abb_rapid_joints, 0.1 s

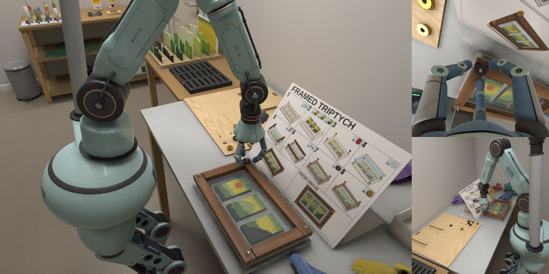R joints 21 24 124 7 24 68, 351 -147 870, 0 0 -100, -9 -100 0, 39, tips 0 -26 147, 23 13 147, -26 15 146. Torso joints 275. Base. Camera -69 -740 1478, 34 73 -59, 91 -42 -1
MoveAbsJ [21.4,23.9,124.4,6.7,24.5,67.6], vmax, fine, tool0;
g_MoveTo 38.6;
Set_thumb [0.0,-26.1,146.9];
Set_index [22.5,13.4,146.7];
Set_middle [-25.6,15.0,146.3];
Set_torso [275.2];
Set_base [0.0,0.0,0.0];

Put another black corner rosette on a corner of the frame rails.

MoveAbsJ [21.5,22.4,124.4,6.4,26.0,67.9], vmax, fine, tool0;
g_MoveTo 37.5;
Set_thumb [0.0,-26.2,146.9];
Set_index [22.7,13.7,146.7];
Set_middle [-23.4,13.4,146.3];
Set_base [-0.1,0.0,0.0];
